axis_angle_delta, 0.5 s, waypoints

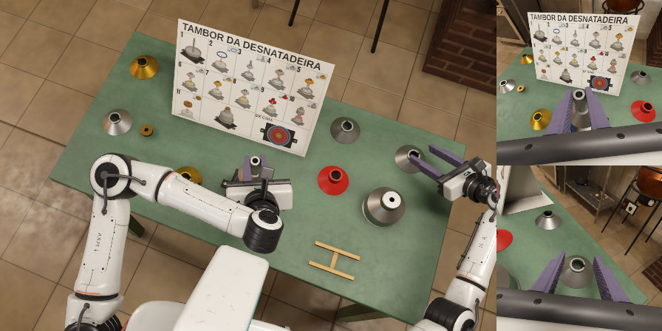R 676 -419 75, 60 54 -59, 67 -74 0, 55. L 482 17 264, 74 20 -64, 27 -96 0, 25. Camera 118 -45 1210, 35 7 -93, 22 -98 0

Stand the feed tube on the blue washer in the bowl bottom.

right position: 0.1 0.1 -0.3
left position: -0.1 -0.1 -7.8; rotation: 0.08 1.00 0.02 0.5; gripper: 0.0
